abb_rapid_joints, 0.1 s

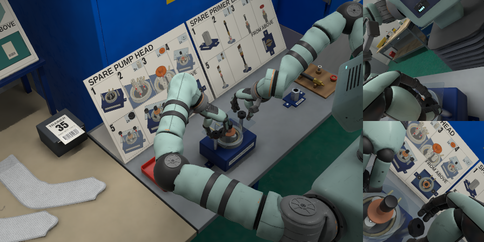R joints 120 52 -101 121 93 -84 130, 478 -69 131, 0 1 -100, 100 -9 0, 39, tips 12 14 104, 20 65 106, 6 65 105. L joints 94 44 -71 79 161 -102 -49, 479 52 129, 0 -1 -100, 69 72 -1, 15, tips 23 -26 103, 20 -55 105, 3 -53 105. Torso joints 227. Base. Camera -151 780 1160, 51 -48 -71, -70 -71 -3
T_ROB_R: MoveAbsJ [120.4,52.0,-100.9,120.9,92.8,-83.8,129.9], vmax, fine, tool0;
T_ROB_R: g_MoveTo 38.7;
T_ROB_R: Set_thumb [12.2,13.7,104.1];
T_ROB_R: Set_index [19.8,65.0,105.6];
T_ROB_R: Set_middle [5.5,65.2,105.1];
T_ROB_L: MoveAbsJ [93.8,44.0,-71.4,79.2,161.1,-101.6,-49.1], vmax, fine, tool0;
T_ROB_L: g_MoveTo 15.4;
T_ROB_L: Set_thumb [23.3,-25.8,103.2];
T_ROB_L: Set_index [20.4,-54.6,105.1];
T_ROB_L: Set_middle [2.6,-53.0,104.6];
Set_torso [226.9];
Set_base [0.0,0.0,0.0];

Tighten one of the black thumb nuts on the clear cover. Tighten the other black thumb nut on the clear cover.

T_ROB_R: MoveAbsJ [120.5,52.0,-100.9,120.9,92.9,-83.9,129.9], vmax, fine, tool0;
T_ROB_R: g_MoveTo 38.9;
T_ROB_R: Set_thumb [12.2,13.8,104.1];
T_ROB_R: Set_index [19.9,64.9,105.6];
T_ROB_R: Set_middle [5.9,65.1,105.4];
T_ROB_L: MoveAbsJ [93.1,43.6,-69.7,79.3,160.6,-103.5,-47.3], vmax, fine, tool0;
T_ROB_L: g_MoveTo 14.6;
T_ROB_L: Set_thumb [23.8,-25.2,103.2];
T_ROB_L: Set_index [21.0,-55.1,105.1];
Set_base [0.0,-0.1,0.0];
